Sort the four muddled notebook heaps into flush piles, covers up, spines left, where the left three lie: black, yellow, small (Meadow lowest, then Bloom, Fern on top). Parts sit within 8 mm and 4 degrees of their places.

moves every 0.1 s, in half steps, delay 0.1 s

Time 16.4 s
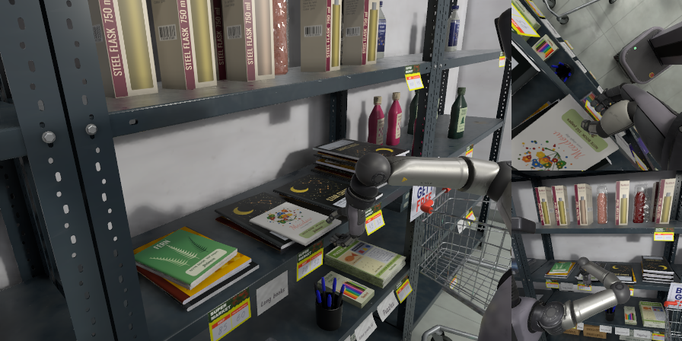C517 R543597447440553560538585463027t512519604i518559605m503559605r490560602e631564430

R491500507
R483500517
R473500526
R468500529
R471498527500502500500
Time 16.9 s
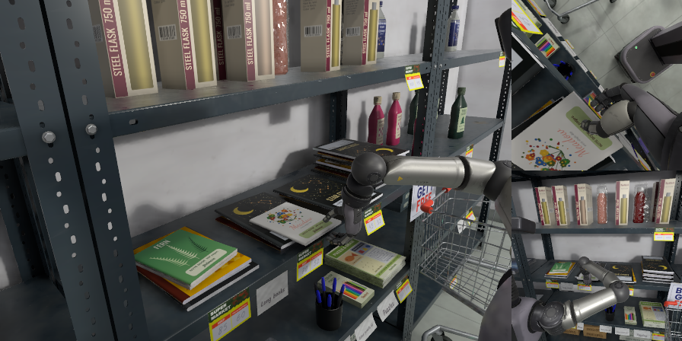C517 R541597450440553560538585463027t512519604i518559605m503559605r490560602e629564431

R477498521501502503500
R488492508510500512500
R499486497523500524500
R508478490540500541500e562530487
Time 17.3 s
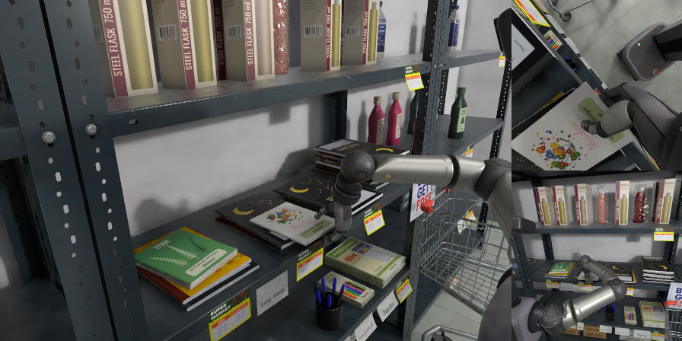C517 R537597454439551561536586464027t512519604i518559605m503559605r490560602e625563432

R511472487551500551500
R511470487549498551500
R509474488541498543500t500504500i500497500m500496500r500495500
R504482491526498527500t500505500i500501500m500495500
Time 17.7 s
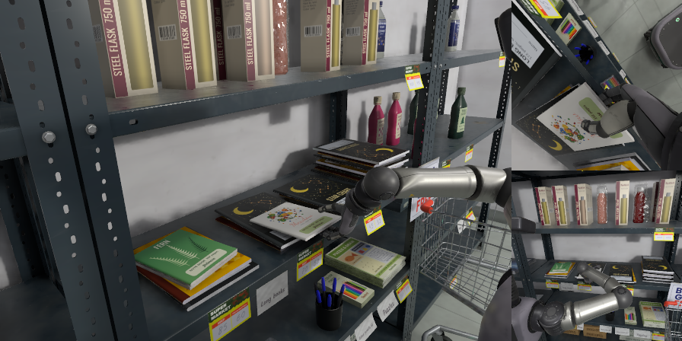C517 R538592453430517570512599488028t512519604i518559605m503560605r490560602e636569429

R500492494512500513500r500494500
R499496497t500504500m500499500r500494500
Rt500503500m500501500r500494500
Rt500503500r500499499
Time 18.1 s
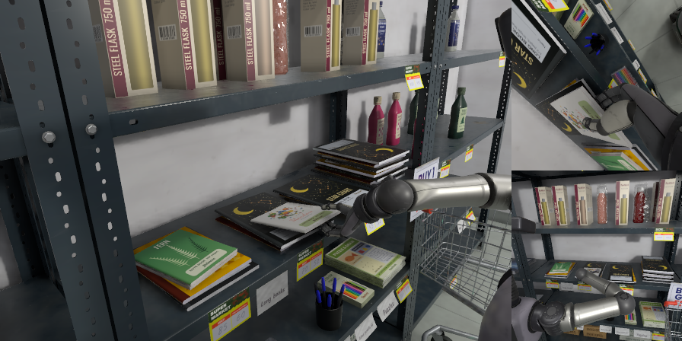C517 R539589452429501571500600500021t512524604i518560605m503556605r489554603e640570427

Rt500503500i500501500r500501499
Rt500503500
Rt500503500
Rt500503500
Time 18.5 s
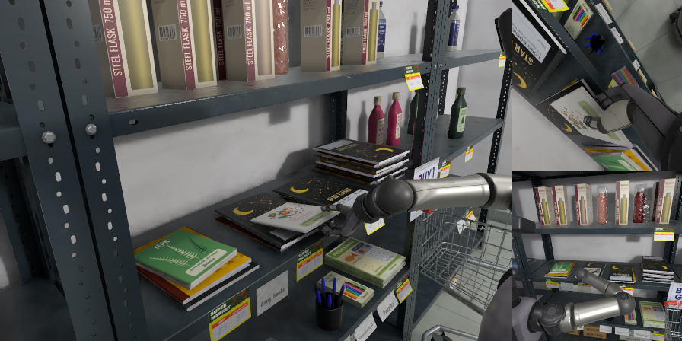C517 R539590452429501571501600500019t513528604i518561605m503557605r489554602e640571427

Rt500503500
Rt500503500
Rt500503500
Rt500503500
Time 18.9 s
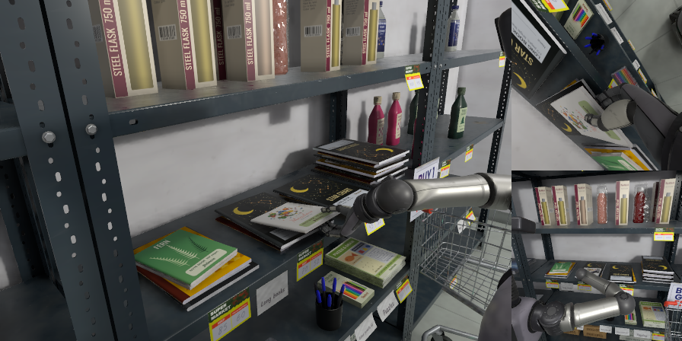C517 R539590452429501571501600500015t513531604i518561605m503557605r489555602e640570427

Rt500503500
Rt500503500
Rt500503500
Rt500502499i500498500m500498500
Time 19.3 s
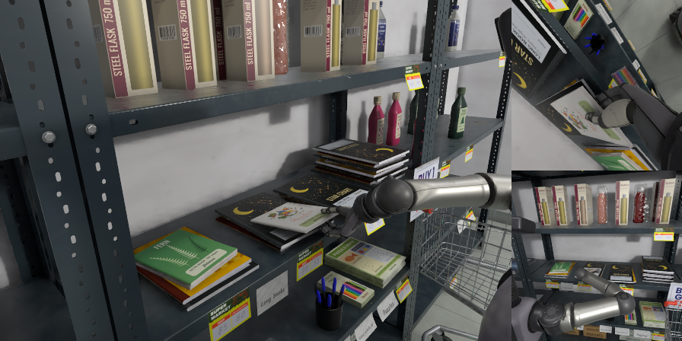C517 R539590452429501571501600500012t513535604i518561605m503557605r489555602e640570427

Rt501508496i500494499m500496499r500498500
Rt502515493i500489498m500493498r500497499
Rt502518491i499489497m500493497
Rr501495499
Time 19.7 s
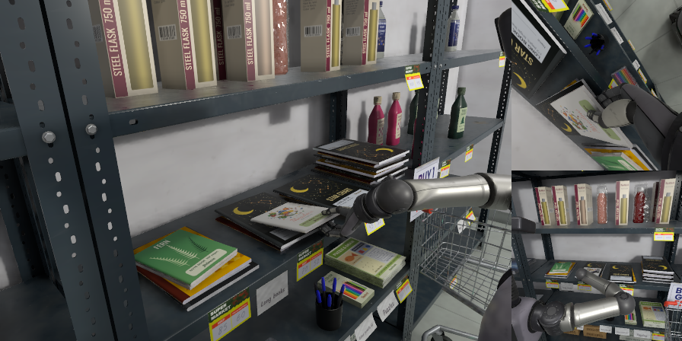C517 R539590452429501571501600500004t513539603i518555604m503555605r489554602e640570427

Rr501496499
hold
Rt501515493
hold
R499496497502500501500
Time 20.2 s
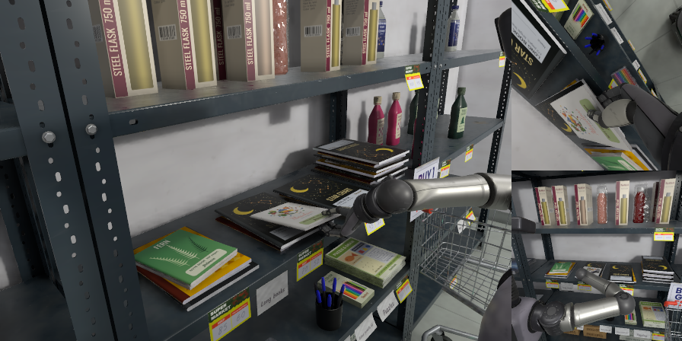C517 R539590452429501571501600500003t513539602i517555604m503555605r490553602e640570427

R501484496508500507500
R501470496513500516500
R504456495519500522500
R502454494521500523500
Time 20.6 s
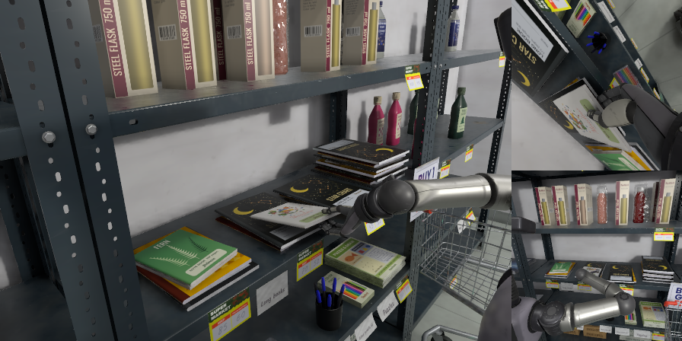C517 R539587452429496571497600503003t513539603i517555604m503555605r490553602e641571427

R502464494517500517500
hold
hold
hold
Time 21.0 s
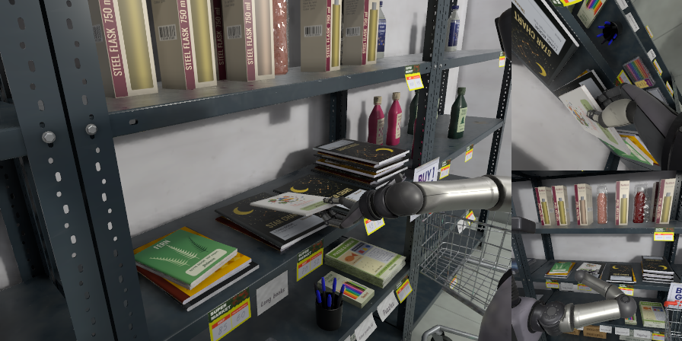C517 R539581452430482569487598513004t513539603i517555604m503554604r490552602e643571426

hold
R459496483
R420492464
R383490441
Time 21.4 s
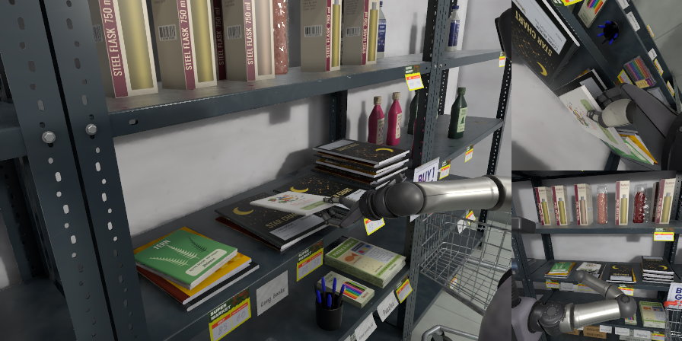C517 R539581451431481570487598513004t513539603i517555604m503554604r490552602e642571426

R371490428
R378492416e340472521
R389494409e347476504
R397496404e354478490
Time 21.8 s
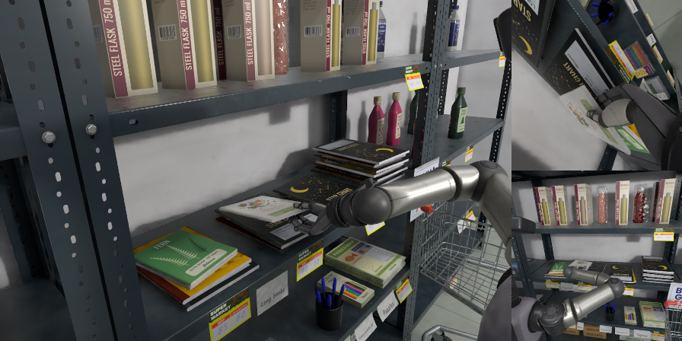C517 R518579441431482570487598513004t513539603i517555604m503554604r490552602e617564433

R403498400e359480477
R405498383
R410500370
R424498371
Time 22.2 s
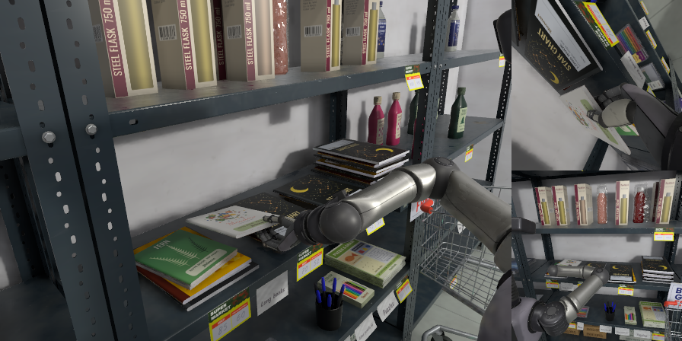C517 R502579427431481570487598513004t513539603i517555604m503554604r490552602e591561431

R442500386t500516492i501492498m501494499r500498499
R465512427494498493500
R483528466486498486500
R494540493480498480500
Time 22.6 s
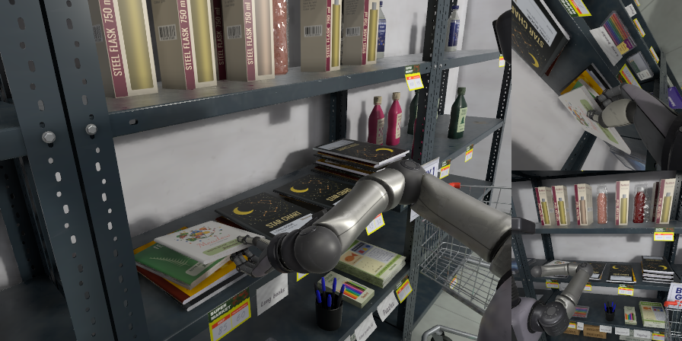C517 R489580405430483570488598513004t513539603i518555604m504554605r490552602e572559421

R497542501478500479500
R499530502484500485500
Rt500512494i500495499m500496498r500498500
R500504500499500497500t500504498i500498499m500498499r500499500
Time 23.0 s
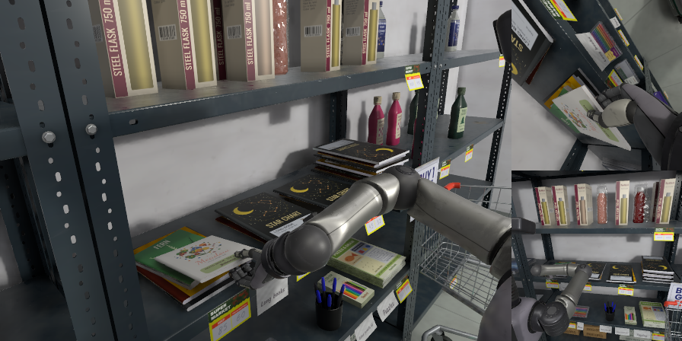C517 R488587404429498570498600502003t513539603i518555604m504554605r490553602e570561421

Rt500499500i500501500m500501500r500500499
Rt500498500i500502500m500502500r500501499
R501498498500500500500t500497500i500504500m500503500r500503500
Rt500496500i500505500m500504500r500504500
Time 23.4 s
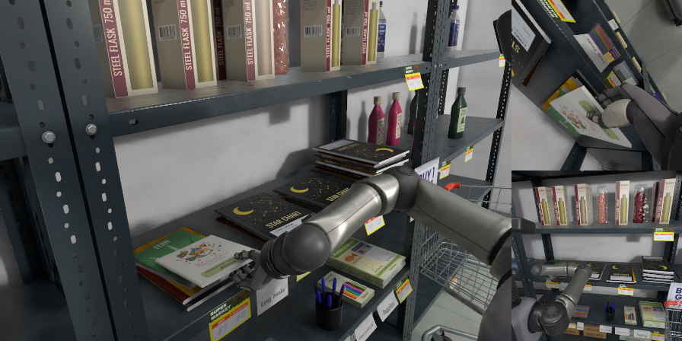C517 R488588405429500571501600500006t513537603i518556604m504556605r490554602e570561421

Rt500486501i500508501m500506500r500507500
Rt500486501i500506501m500505500r500507500
Rt500488501i500502501m500504500
Ri499498501r500502500
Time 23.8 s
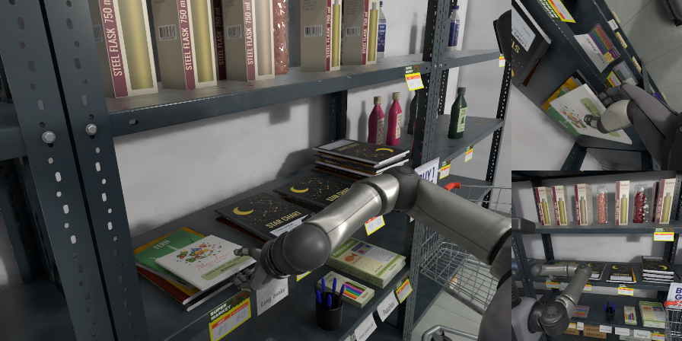C517 R488588405429501571501600500020t513529604i518562605m504561605r489561602e570561421

Ri499496500r500499500
Ri499496500m500499500r500497500
R501500498498500499500t500499500i500496499m500498499r500496500
R498504499494500493500m500495500
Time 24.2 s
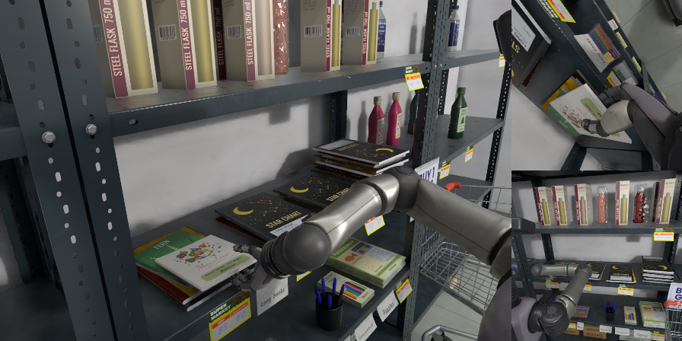C517 R488588405429501571501600500030t513520604i517562606m504564605r489563602e570561421

R497508501486500486500i500497500
R495512502474500473500
R494516504465500463500i500498500
R492518505459500457500
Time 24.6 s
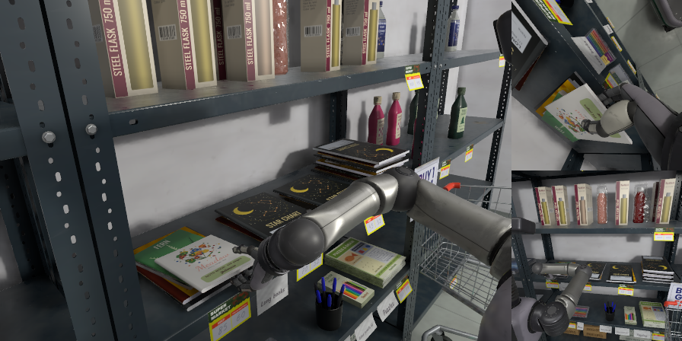C517 R488589405429508570505600495028t513520604i517560605m504560605r489560602e570562421

R491520507457500456500
R492516505463500463500
R494512504472500472500
R501506498485500484500i500501500
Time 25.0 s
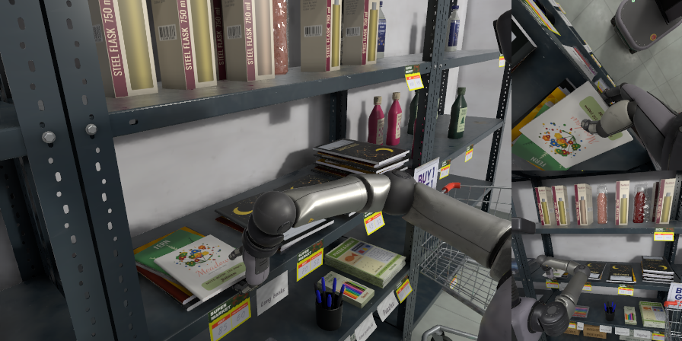C517 R486594406437545563532590469027t513520604i517559605m504559605r489560602e567563419

R507502494
R515500484i500501500e499508502
R521500478
R525500473
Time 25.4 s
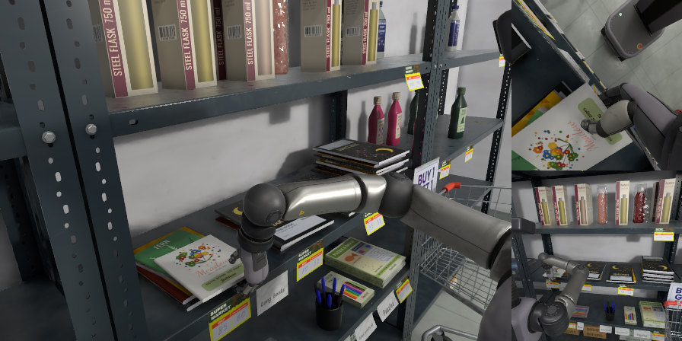C517 R487595406440553560538585463027t513520604i518559605m504559605r489560602e566564419

R529492468501500503500
R528460448507500509500
R520420429515500516500
R501376428522500521500e486410456
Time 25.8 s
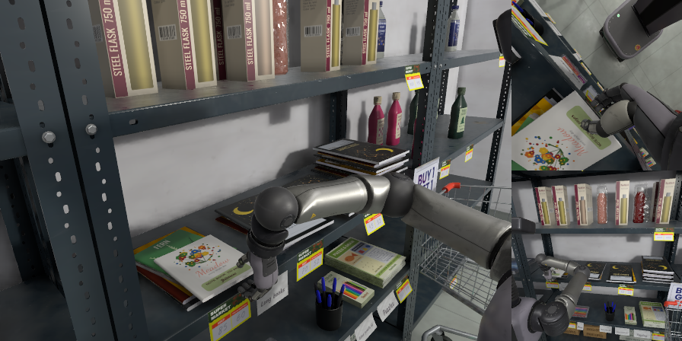C517 R491594400439552560536586464027t513520604i518559605m504559605r489560602e567564420

R486356441524500522500e488400446
R483388466517500517500
R489440483
hold
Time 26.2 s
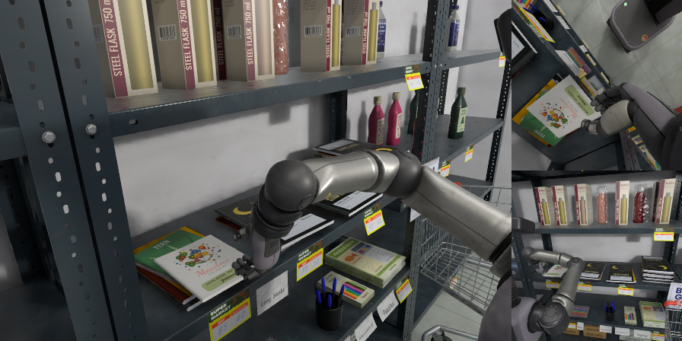C517 R490572390434536566526593475027t513520604i518559605m504559605r489560602e565549412

hold
hold
R515498484e508484496
R530498471e515472495
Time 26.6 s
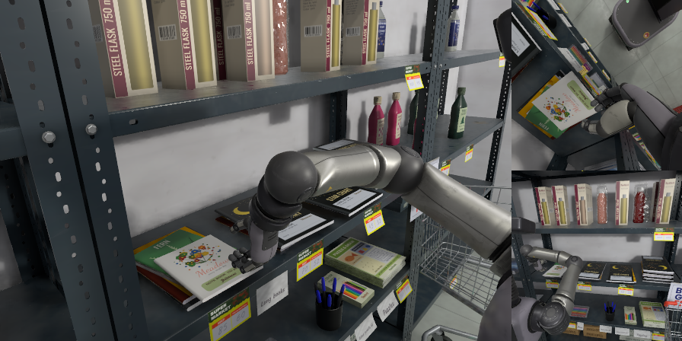C517 R490570390433534566524594476027t513520604i518559605m504559605r489560602e565548411

R540498462e515470495
R540500462
R527500474
R514500486
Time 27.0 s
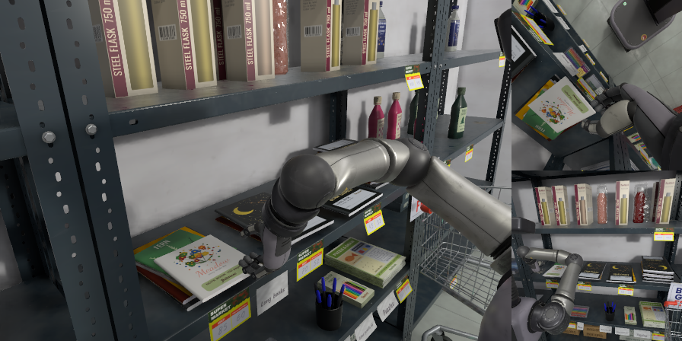C517 R495570384433534566524594476027t513520604i518559605m504559605r489560602e567544410

hold
hold
hold
B501498500
B504490500
